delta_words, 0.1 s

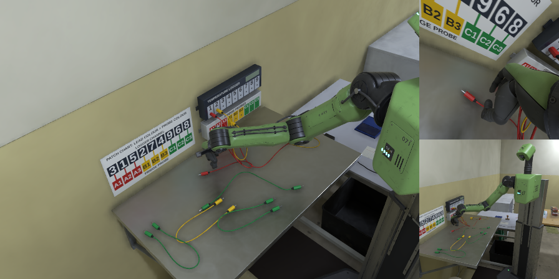R -74 977 1005, 4 100 -1, -36 2 93, 10, tips 17 30 106, 18 64 108, 7 44 74, -10 40 66. Base. Camera 1030, -5 65 76, 100 8 0

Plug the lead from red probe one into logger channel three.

R left 5 down 6 away 2 tipleft 4 open 1t500500500i500500500m500500500r500500500 B500500500
